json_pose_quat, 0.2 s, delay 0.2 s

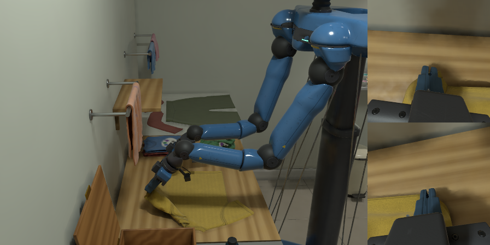R 648 -112 56, 69 -3 -72, -4 -100 0, 3. L 701 153 105, 61 -13 -78, -20 -98 0, 3. Base. Camera 663 1422 901, -7 -92 -38, -100 8 -1
{"right": {"position": [0.648, -0.112, 0.056], "rotation": [0.007, 0.928, -0.020, 0.372], "gripper": 0.003}, "left": {"position": [0.701, 0.153, 0.105], "rotation": [0.035, 0.939, -0.093, 0.329], "gripper": 0.003}, "base": [0.000, 0.000, 0.000]}

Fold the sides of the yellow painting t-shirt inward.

{"right": {"position": [0.657, -0.112, 0.049], "rotation": [0.008, 0.935, -0.019, 0.354], "gripper": 0.001}, "left": {"position": [0.736, 0.145, 0.072], "rotation": [0.064, 0.930, -0.187, 0.312], "gripper": 0.001}}
